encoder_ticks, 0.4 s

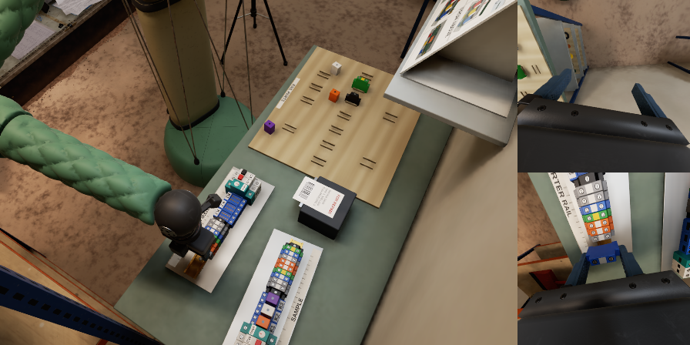R joints 61 66 -76 91 -103 78 -84, 761 -544 97, 0 0 -100, 94 33 0, 53. L joints 6 106 -25 128 91 -65 34, 498 547 254, 0 0 -100, 0 100 0, 110. Torso joints 866. Base. Camera 1075 -625 953, -37 34 -86, 67 74 0
2743,2796,1187,3089,881,2933,1096,53,2113,3253,1764,3505,3087,1305,2432,110,866,0,0,2048

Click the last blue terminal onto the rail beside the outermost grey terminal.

2710,2776,1180,3058,873,2891,1093,45,2114,3253,1764,3505,3087,1305,2431,110,866,0,0,2048
